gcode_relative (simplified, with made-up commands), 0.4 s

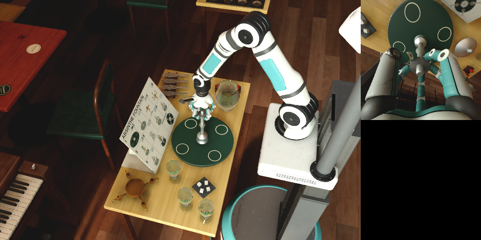R 476 -155 233, 0 0 -100, -42 -91 0, 42, tips 0 -30 146, 26 -9 146, 18 21 146, -16 25 146, -29 -11 146. Base. Camera 204 952 1609, 21 -59 -78, -96 -27 -5

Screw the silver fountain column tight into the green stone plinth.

G91 G1 X-0.1 Y-0.1 Z-0.1 A-0.1 B-0.1 C-45.3 S26.9
